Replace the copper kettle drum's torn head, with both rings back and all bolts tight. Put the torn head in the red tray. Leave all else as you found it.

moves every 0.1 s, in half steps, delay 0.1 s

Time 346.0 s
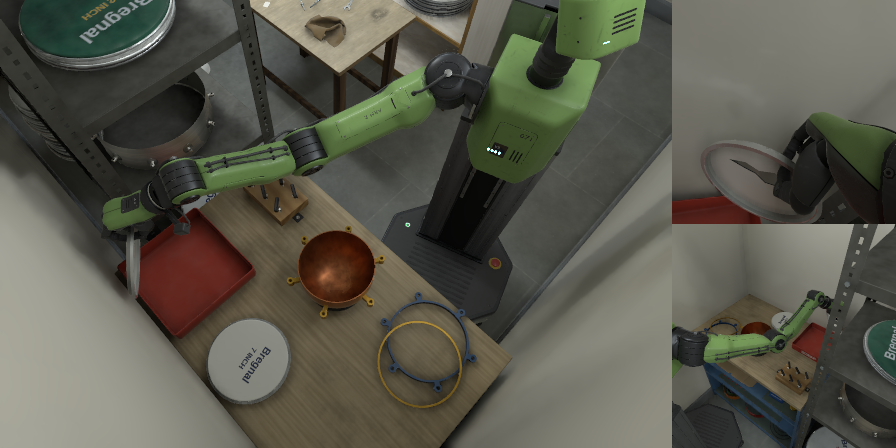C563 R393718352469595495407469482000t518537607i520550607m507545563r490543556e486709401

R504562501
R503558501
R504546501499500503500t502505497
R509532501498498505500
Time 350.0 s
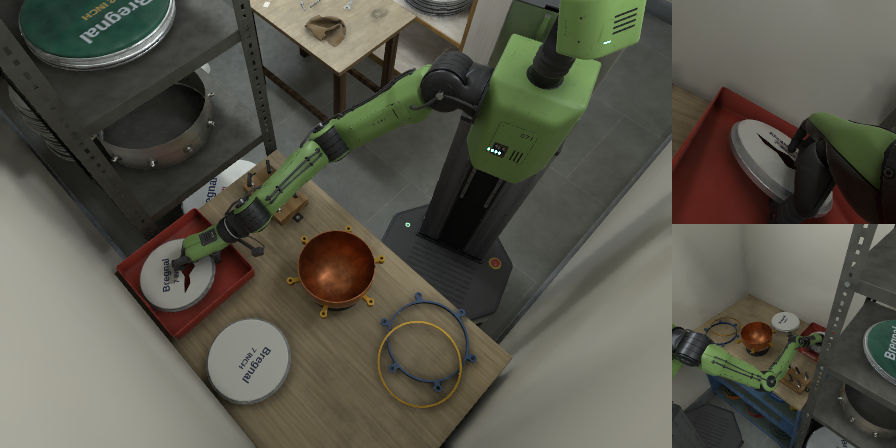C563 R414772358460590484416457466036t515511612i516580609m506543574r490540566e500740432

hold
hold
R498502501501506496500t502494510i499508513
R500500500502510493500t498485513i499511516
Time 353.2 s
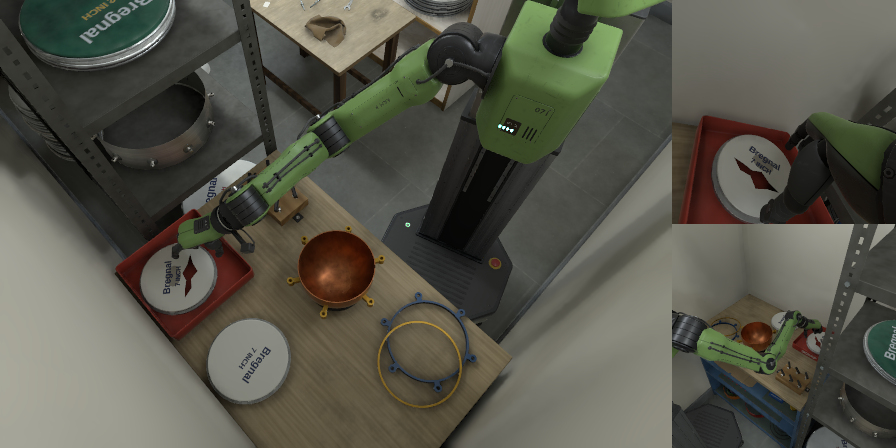C563 R422747357478597497404477485055t515498624i515594625m506543574r490540566e500720421

R500458500e500456500
R500466500e503458501
R501480502e503472501
hold
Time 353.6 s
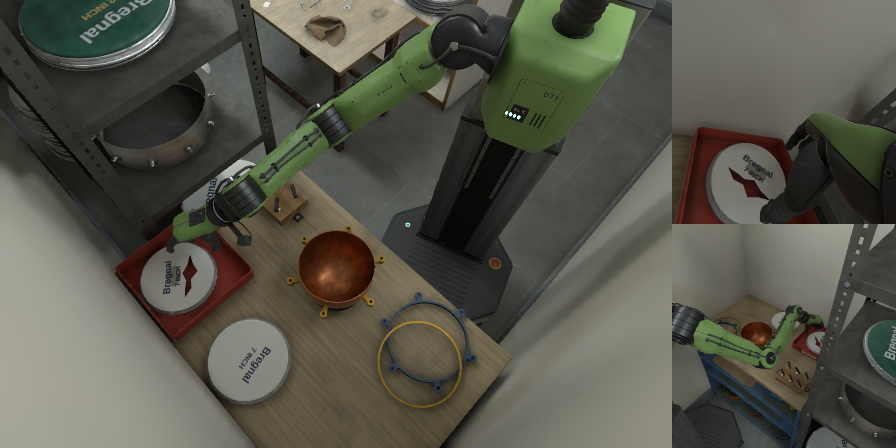C563 R422739357478597497404478485055t515498624i515594625m506543574r490540566e500710421

hold
hold
hold
hold
B500500503
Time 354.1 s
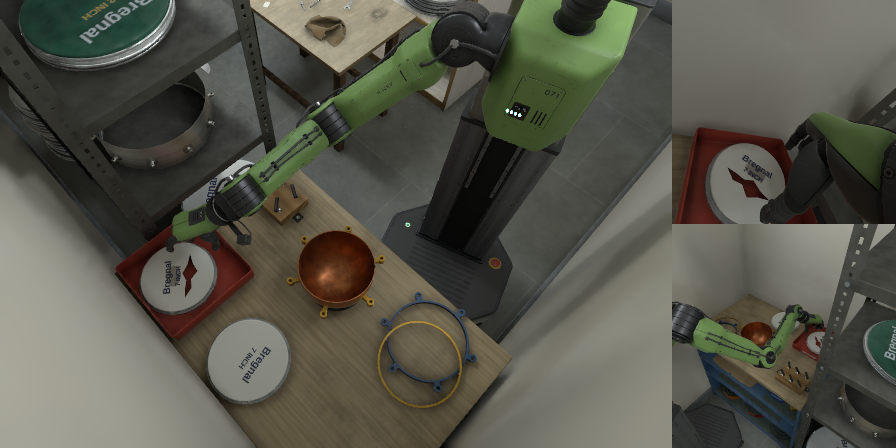C563 R422738357478597496404478485055t515498624i515594625m506543574r490540566e500709422

B500500511
B500500525
R501500497 B500500540
R502500495 B500500552
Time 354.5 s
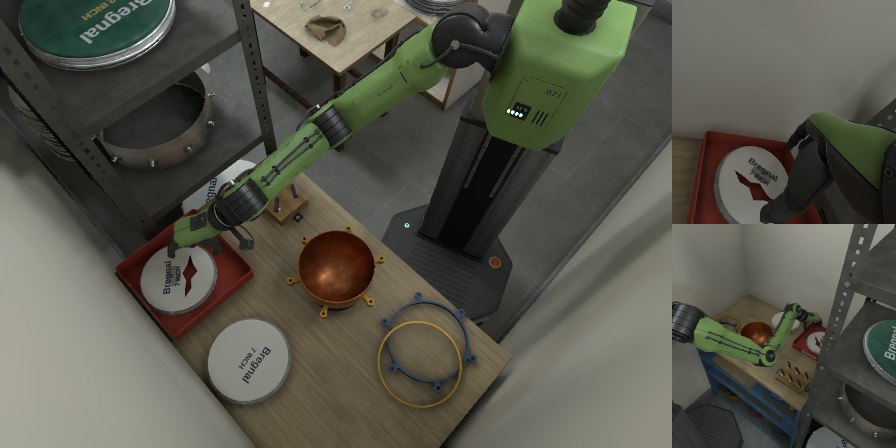C563 R424738351478597496404478482055t515499624i515594625m506543574r490540566e500709418

B500500561
R501498497 B500500569
B500500574
B500500576
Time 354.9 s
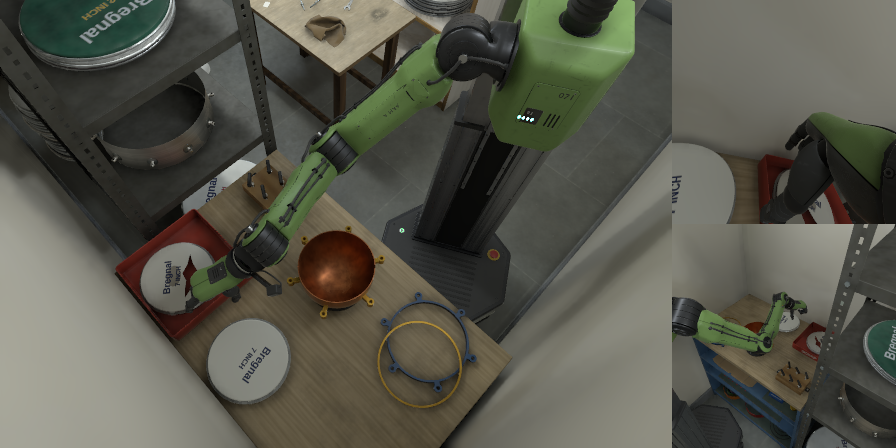C563 R439738319479598492409478465055t515499624i515594625m506543574r490540566e503709399

B500500575
B500500572
B500500565
B500500557
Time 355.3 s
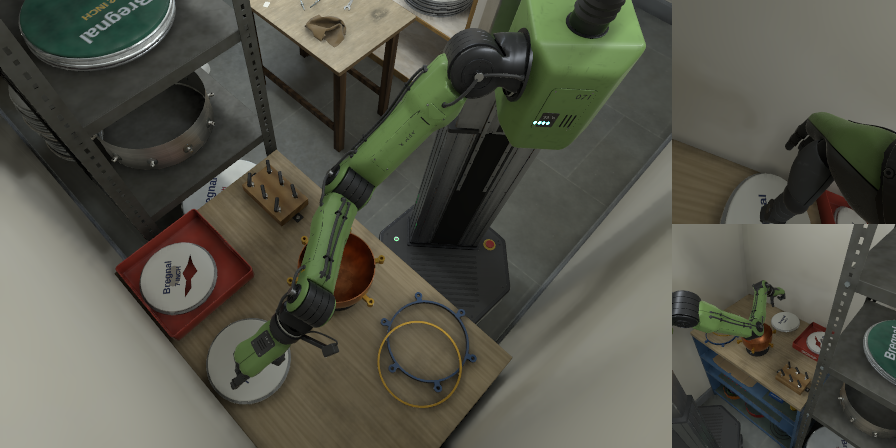C563 R467738284482598488419478446055t515499624i515594625m506543574r490540566e511709376

B500500546
R501500502 B500500533
R499500503 B500500519
hold
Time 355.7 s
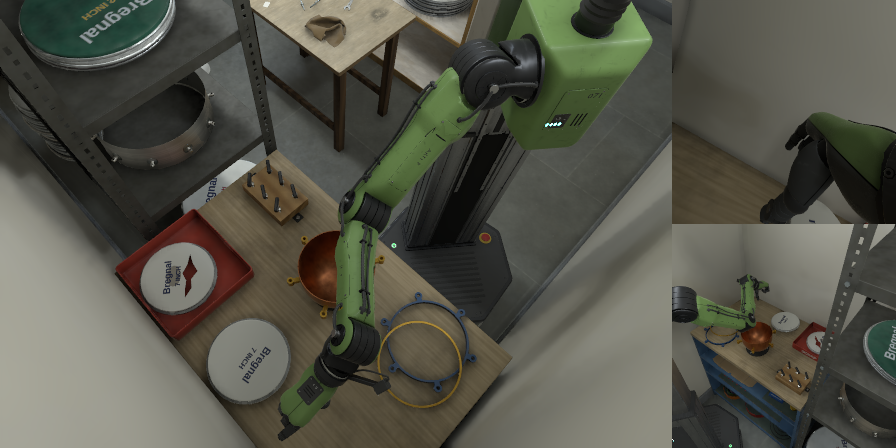C563 R486738267483598485427478436055t515499624i515594625m506543574r490540566e518709363

R498500501
R498500501
hold
hold
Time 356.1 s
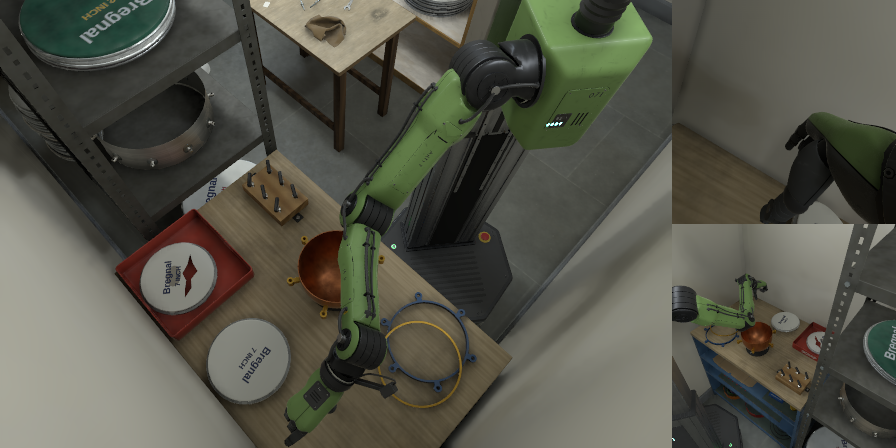C563 R489738265484597485428478434055t515499624i515594625m506543574r490540566e518709362

R461504523495502508500t499504500i500497500
R424508547487502516500t500508497i500490491
R408504562484496521500t500511491i500488487
R415498563484490521500t500508490i500495492
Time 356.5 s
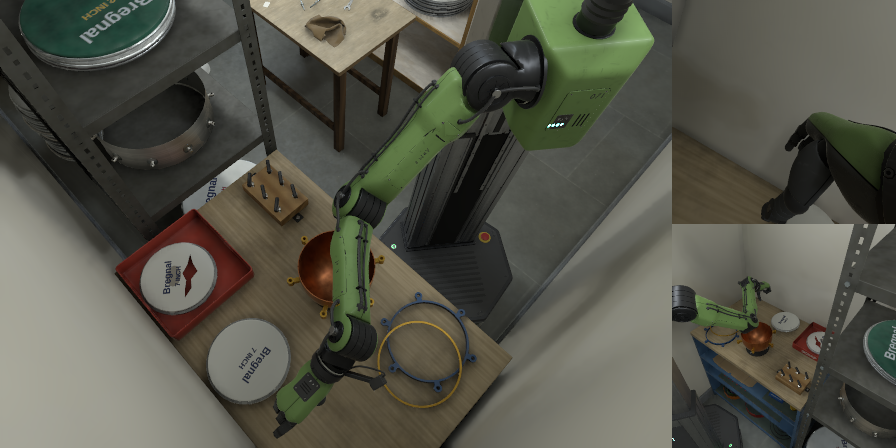C563 R481739269478596481429471436048t515503624i515588624m506543574r490540566e513708369

R433490556485482518500t500502494i500498494
R455486551488472515500t500503497i500498499
R479492542493466509500t498501497i500499498
R497502533499464503500t500502496
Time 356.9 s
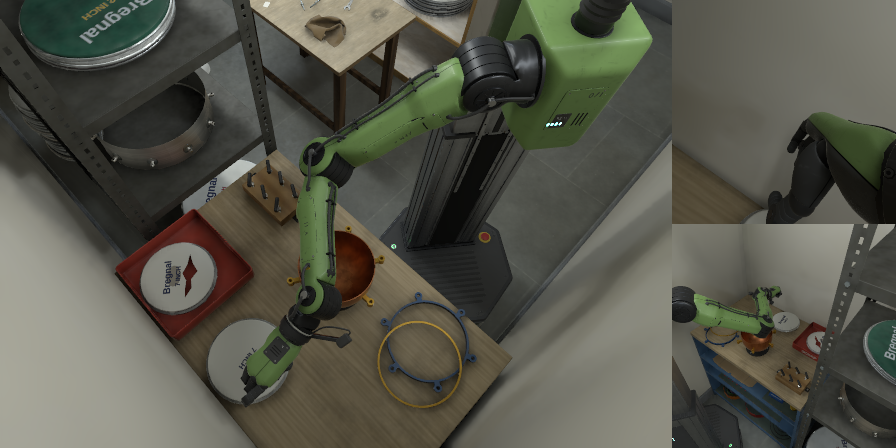C563 R466737281468589467443455432036t515511615i515581613m506543574r490540566e496695388

R512512527504464499500
R516520526507464495500t501500499
R514526527508466493500
R508528529510466492500
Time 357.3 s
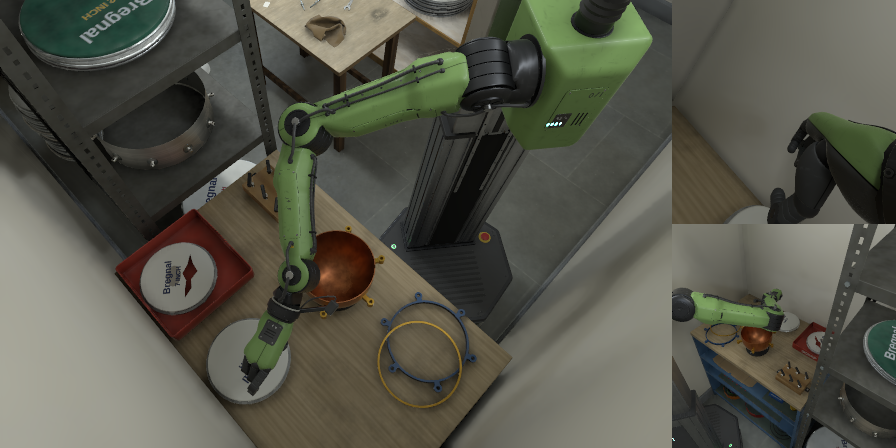C563 R467739287478590461463456418034t515513611i515581612m506543574r490540566e488679394

R502530533511466494500
R492530537510466492500
R478528544506464493500
R466526553503464497500
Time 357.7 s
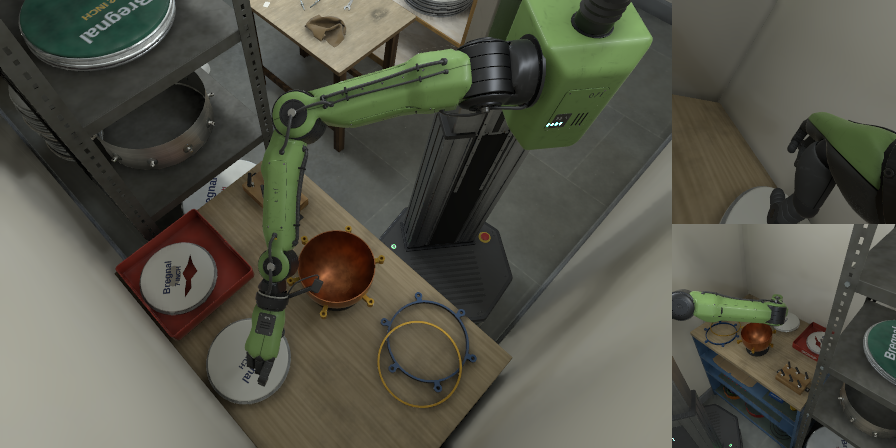C563 R468746294492593464483463409035t515512611i515581612m506543574r490540566e485673395

R458524565497464499500
R455520576493464498500
R458512588491464499500
R467506591489468500500
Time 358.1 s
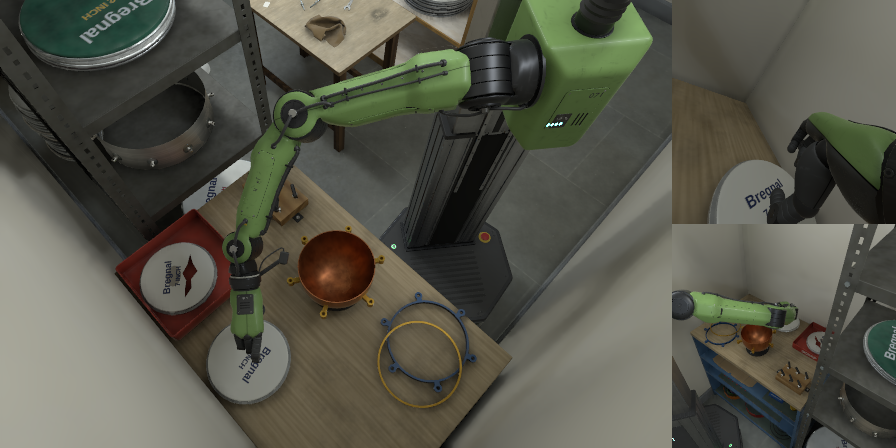C563 R460751307503593463507462408035t515512611i515581612m506543574r490540566e486676398

R482502562493480498500
R497500522497492499500
hold
hold
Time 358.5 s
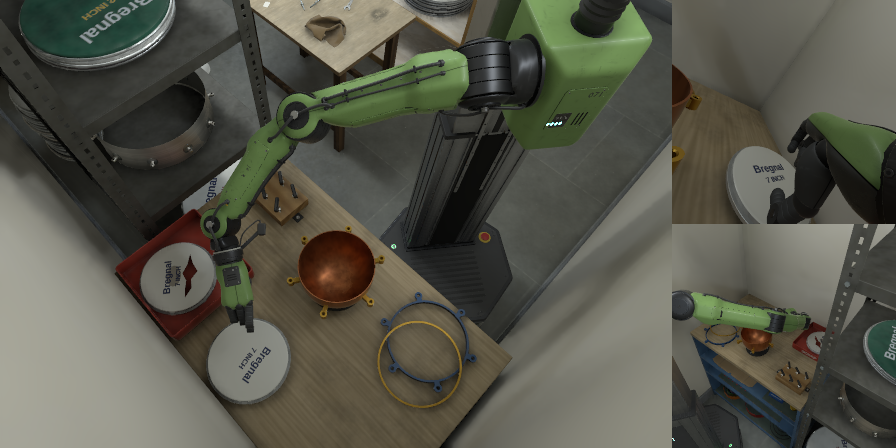C563 R455752320510591459521458412035t515512611i515581612m506543574r490540566e487679400

hold
R500498500
R495510504496506499500
R486532509484514497500
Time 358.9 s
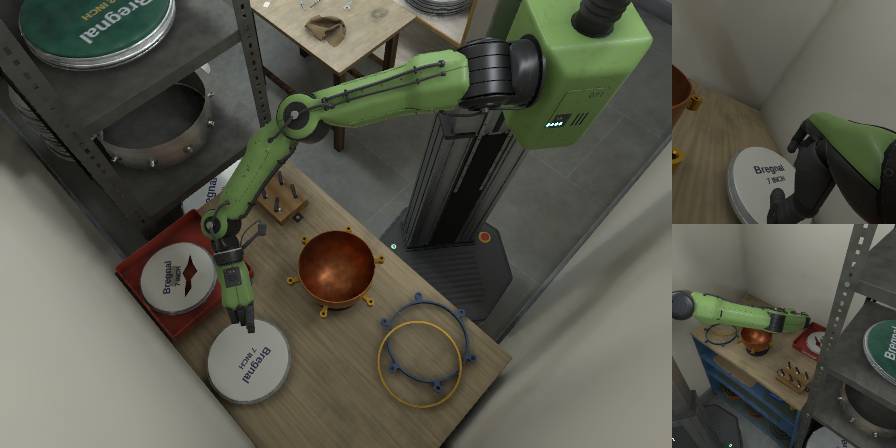C563 R456752319510591459521458412035t515512611i515581612m506543574r490540566e487679400

R485552512478522497500
R488562509480524497500
R495562504482524498500
R500558500487522500500
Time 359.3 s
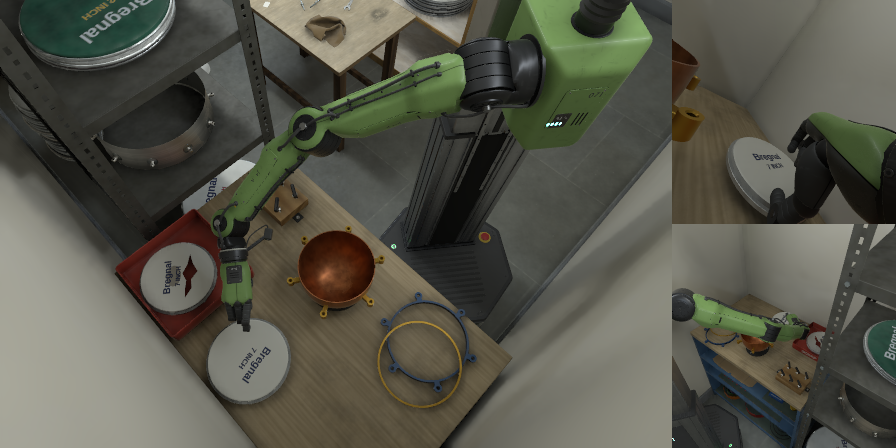C563 R453761321505584447509446416035t515512611i515581612m506543574r490540566e493693400

R501548496494518500500
R500532494497514499500
R498516488500510500500
R498506477500508500500
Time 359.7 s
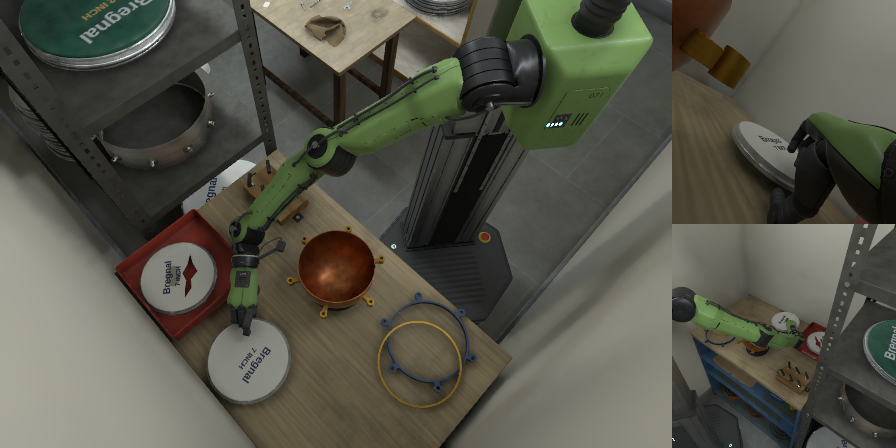C563 R452771320498581441497441419035t515512611i515581612m506543574r490540566e500703396

R499502468500508500500
R498502465500510500500
R498500471
R501494485
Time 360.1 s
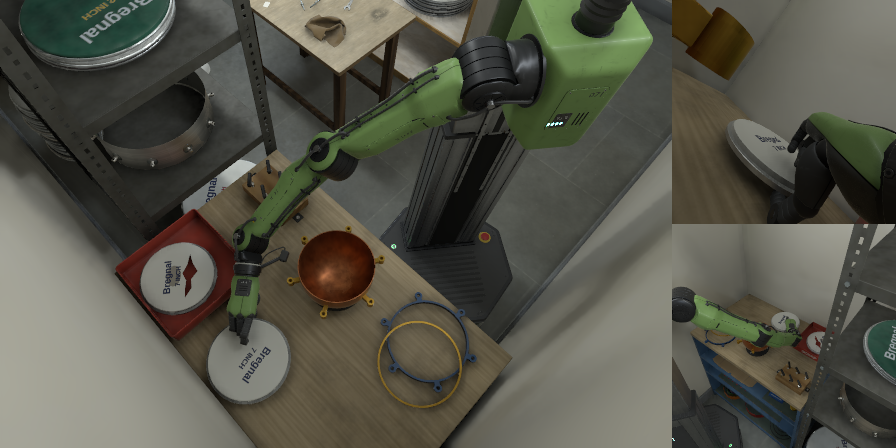C563 R451771315494581442492442419035t515512611i515581612m506543574r490540566e501703394

R502482493498496501500
R502470495500490500500
R502462495500488500500
R502460493500488500500
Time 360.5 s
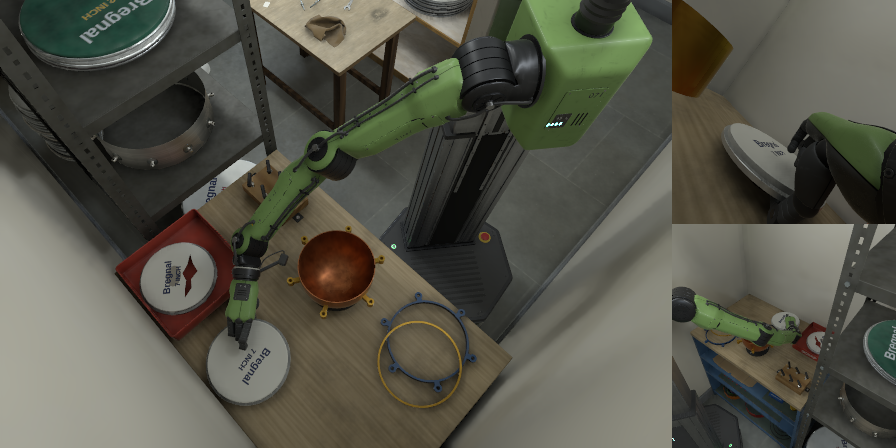C563 R452769312495581442493441419035t515512611i515581612m506543574r490540566e499701394

R502468495502490499500
R503484497
hold
hold
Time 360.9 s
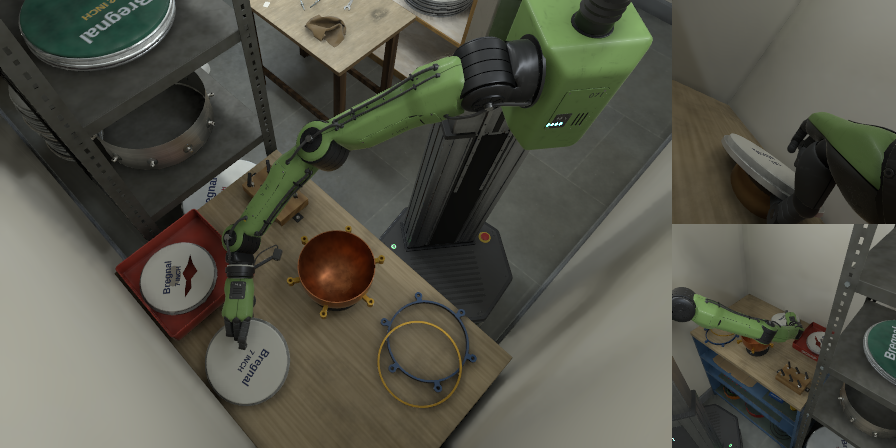C563 R452762311499582442499442418035t515512611i515581612m506543574r490540566e496697396

R499480492504498501500t501504496i501496496
R498462484513496500500t500502500i501498500r500500499
R499452479515496501500t500505500i501496500m500500497r500500497
R501456478515500501500t500505499i500496498
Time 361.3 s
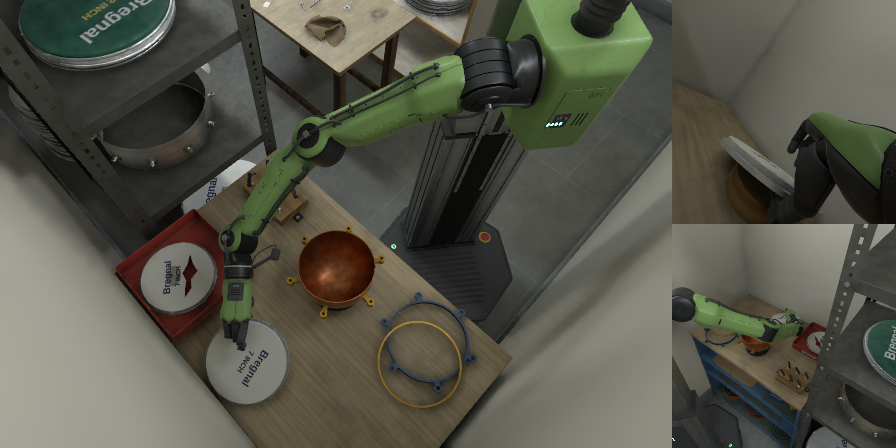C563 R452758310500584446500446416031t516515609i516578610m506543574r490540566e493692397

R500456472515504501500i500496497m500500497r500500497
R500458470513506500500m500500497r500500497
R499472481t501498498i500502499m500500503r500500503
R500490494t500497498
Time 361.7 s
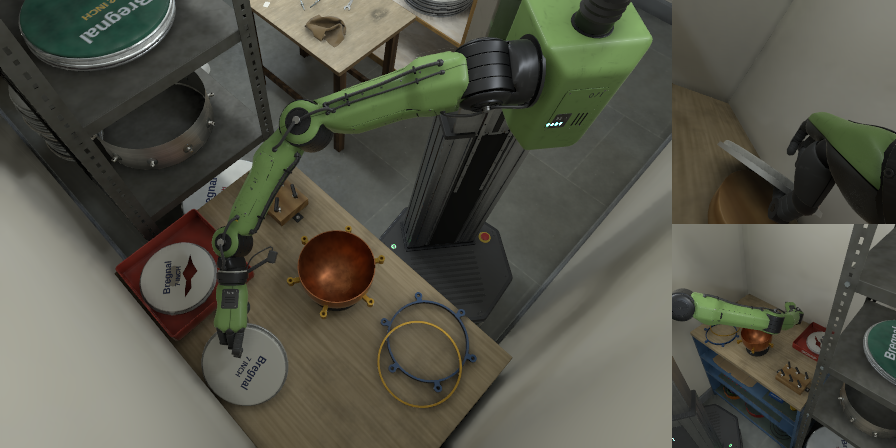C563 R452749304499589455498455411024t516519608i516574608m506543570r490541562e488681397

hold
Ri500501500r500500501
hold
R502498499t501504500i501496500
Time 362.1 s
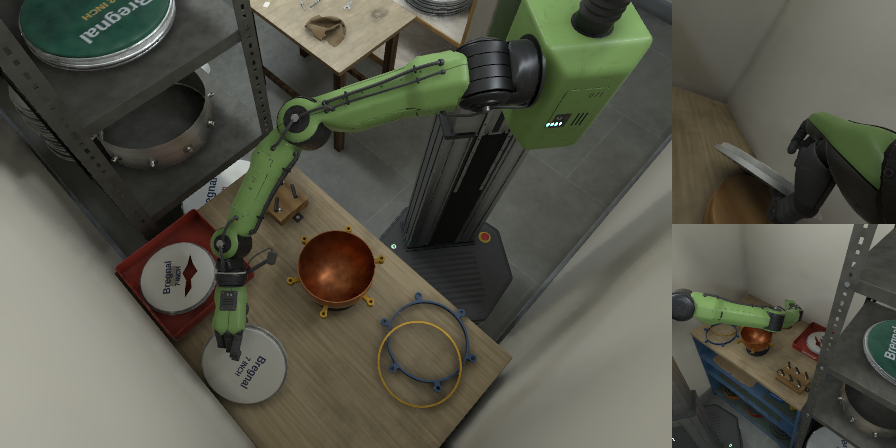C563 R452748304499589455498455411028t516517607i516577608m506543574r490540566e488680397

R501496497t501505500i501495500
R501494496502502499500i501495500
R498494494t500503500i500495500
R500492494503502501500t500502500i500495500
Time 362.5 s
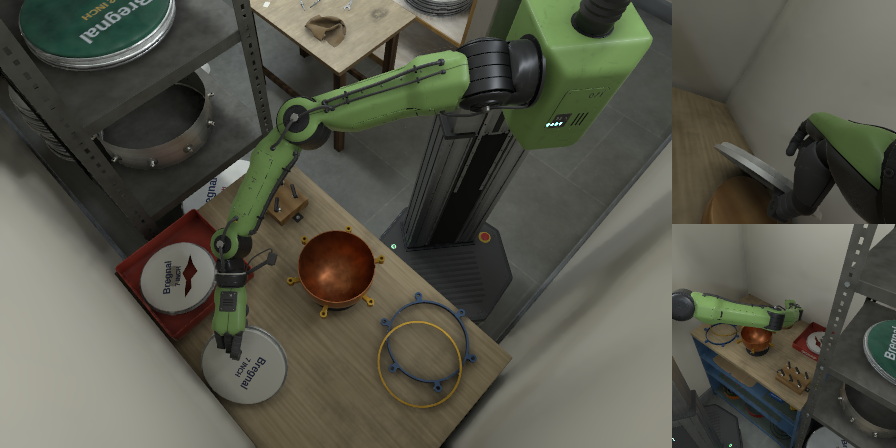C563 R452747303499590456497456410021t517521607i517571608m506543574r490540566e487679396

R500494494i500495500
R499494496502504499500t501503500i501495500
R499494496t501504500i501495500
R500492494t501504500i501495500
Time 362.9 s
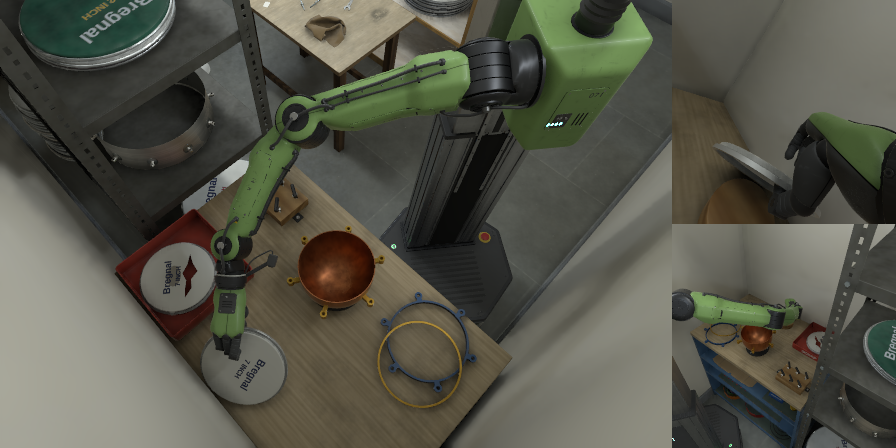C563 R451746302498590457495457410015t517524607i518565608m506543574r490540566e487677396

R500492494503502501500t500504500i500495500
R500490494t500504500i500495500
R500490494502502499500t500504500i500495500
R499492492500504500500t500504500i501495500
